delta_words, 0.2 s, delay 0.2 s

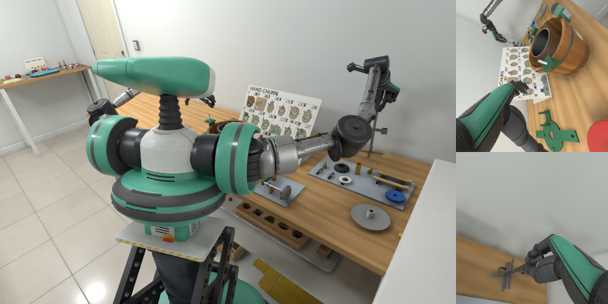R 561 426 954, 2 100 1, 82 -2 57, 0, tips 16 39 124, 24 56 126, 7 52 125, -10 41 58, -21 40 52. L -182 445 1208, 17 89 42, -92 0 38, 96, tips 15 26 115, 21 -119 116, 4 -120 117, -13 -120 113, -27 -114 95. Base. Camera 669, -5 52 86, 100 9 0

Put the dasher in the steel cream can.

R left 86 up 70 near 13 tipaway 2 cw 1t501509496i498493498m500497498r499501499l500502499 L left 1 near 1 tipaway 0t500501499i500500500m500500500r500500500l499498498 B500500500
